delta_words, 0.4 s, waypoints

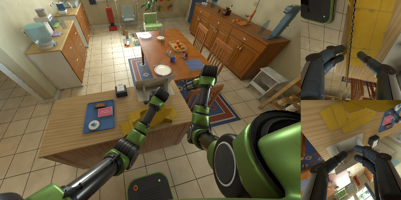R 267 623 580, -50 83 25, -86 -45 -23, 12, tips 0 -16 146, 12 14 147, -12 14 147. L 31 727 482, 0 100 -2, -39 2 92, 26, tips 0 22 145, 12 -21 146, -12 -22 146. Base. Head -14 52. Camera 1824, 0 79 61, 100 0 0

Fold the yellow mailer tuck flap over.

R right 0 open 1t500500500i500499500m500500500 L left 1 down 2 tipaway 0 close 4t500497500i500503500m500504501 E500501
